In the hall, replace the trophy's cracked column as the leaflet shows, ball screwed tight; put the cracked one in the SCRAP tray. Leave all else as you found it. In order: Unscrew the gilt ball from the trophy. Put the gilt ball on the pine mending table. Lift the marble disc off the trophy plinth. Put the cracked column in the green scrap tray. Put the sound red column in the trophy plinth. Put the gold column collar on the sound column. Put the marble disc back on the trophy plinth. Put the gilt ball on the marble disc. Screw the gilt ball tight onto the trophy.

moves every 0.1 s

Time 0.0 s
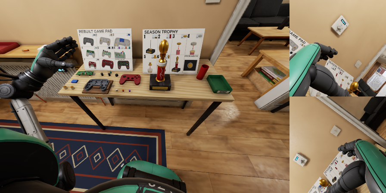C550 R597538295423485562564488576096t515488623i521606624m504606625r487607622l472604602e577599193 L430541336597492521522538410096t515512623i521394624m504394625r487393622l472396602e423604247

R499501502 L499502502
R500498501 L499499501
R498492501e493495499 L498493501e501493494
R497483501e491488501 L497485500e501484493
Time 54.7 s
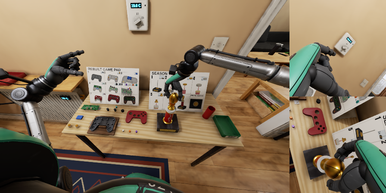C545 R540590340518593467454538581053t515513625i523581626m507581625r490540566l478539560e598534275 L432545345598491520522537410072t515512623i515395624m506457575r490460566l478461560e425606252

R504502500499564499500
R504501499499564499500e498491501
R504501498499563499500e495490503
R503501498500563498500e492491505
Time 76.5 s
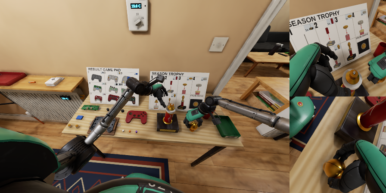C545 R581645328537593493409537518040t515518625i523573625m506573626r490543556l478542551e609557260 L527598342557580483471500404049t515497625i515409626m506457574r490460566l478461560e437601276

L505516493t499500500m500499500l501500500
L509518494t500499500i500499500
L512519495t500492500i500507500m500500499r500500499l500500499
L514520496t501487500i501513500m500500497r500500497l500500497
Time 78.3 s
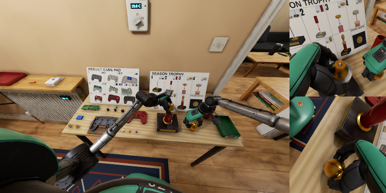C545 R581645328537593493409537518045t515516624i524575625m506575626r490543556l478542551e609557260 L536612339557580483471500404035t515488625i515420626m506456574r490460566l478461559e441604270

Rt500494500i500507500m500508500r500499502l500499501 Lt500492499i501508498m500500497r500499498l501500498
Rt500489500i500512500m500513500r500499504l501497503 Lt501485498i501512497r500500497
Rt500486500i500516500m500516499r501497505l501498505 Lt501486499m500500497r500500497l501500497
Rt501489500i500512500m500512499r500499506l501499503 Lt501484498i501515498m500500497r500500497
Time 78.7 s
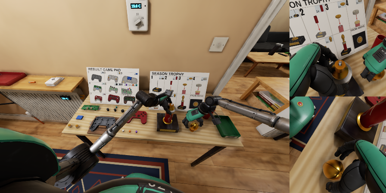C545 R581645328537593493409537518068t514505625i524588626m506588626r490541560l479539554e609557260 L536612339557580483471500404034t515488624i515422625m506456571r490460563l479461557e441604270

Rl500500502 Lm500500497r500500497l501500498
Rr500501503l500500502 Lm500500497r500500497l501500498
Rr500500502 L500499500m500500497r500500497l500500498
Rr500500502l501500502 L500497500
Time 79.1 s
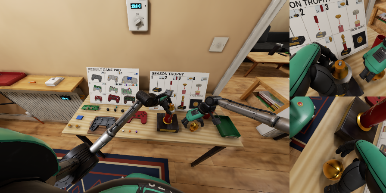C545 R581645328537593493409537518081t515499625i524594625m506595625r490541564l478539557e609557260 L536612339557580483471500404034t515487624i515421625m506456567r490460560l479461554e441604270

R500498500 L500493500m500500497r500499497l500500498
R500493500l500500502 L500488500
R500485500 L499484500e495493513
R500475500500501500500l500500501 L499481500t500485498m500499498r500499499l500499499e492491518
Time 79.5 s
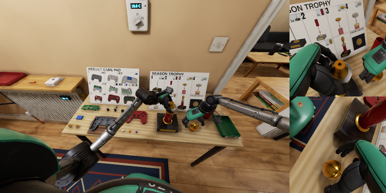C545 R581643328537593493409537518081t515499625i524594625m506595625r490541566l479539559e610556259 L536609339557580483471500404034t515487624i515421625m506456565r490459557l479461553e440603273

R499467502498504501500 L499481500e495492516
R494465504495509504500 L499480500
R489465508492517508500 L500479500r499499499l500499499
R484467512490526512500 L500476500
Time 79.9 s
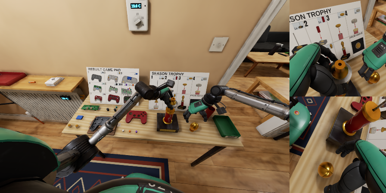C545 R579629329532594486409535525081t515499625i524594625m506595625r490541566l478539559e611551259 L536601339557580483471500404034t515487624i515421625m506455563r490459557l478460552e440600277

R479470515489532515500 L497475502
R476474516489535518500e498498503 L491475506500498500500
R474478516491536520500e502499498 L482480513500497500500
R473481516493537521500 L471487521500495500500
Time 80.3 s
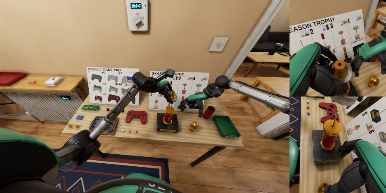C545 R569618334499594466422521560081t515499625i524594625m506595625r490541566l478539559e610551260 L534591340558580484473500404034t514487624i515421625m506455563r490458556l478459551e440598281

R472484515496536521500 L462493529500494500500
R472486514498535520500 L457497533500493500500
R474488511500531518500 L456499534500493500500
R480492507501523514500 L457499533500492500500
